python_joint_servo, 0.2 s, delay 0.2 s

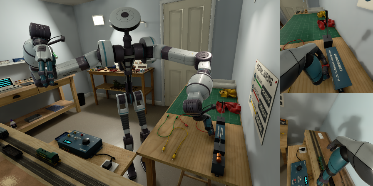R joints 24 74 25 121 77 -96 23, 502 -515 455, 0 0 -100, 100 0 0, 119, tips 21 -14 152, 30 130 154, 6 130 155. L joints 92 35 -107 84 -113 98 22, 731 301 29, 44 21 -88, 72 -67 20, 0, tips 22 -44 133, 27 -69 137, 9 -56 78. Torso joints 545. Base. Camera 1326 -326 616, -89 28 -35, 32 94 -8
right.servo_j([0.413, 1.297, 0.443, 2.106, 1.348, -1.680, 0.404])
right.gripper.move(0.119)
right.move_thumb(0.021, -0.014, 0.152)
right.move_index(0.030, 0.130, 0.154)
right.move_middle(0.006, 0.130, 0.155)
left.servo_j([1.605, 0.610, -1.863, 1.462, -1.977, 1.702, 0.390])
left.gripper.move(0.000)
left.move_thumb(0.022, -0.044, 0.133)
left.move_index(0.027, -0.069, 0.137)
left.move_middle(0.009, -0.056, 0.078)
torso.move(0.545)
base.move(0.000, 0.000, 0.000)

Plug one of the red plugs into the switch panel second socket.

right.servo_j([0.415, 1.304, 0.431, 2.105, 1.349, -1.673, 0.408])
left.servo_j([1.603, 0.609, -1.863, 1.439, -1.980, 1.693, 0.371])
left.move_thumb(0.027, -0.063, 0.123)
left.move_index(0.031, -0.050, 0.124)
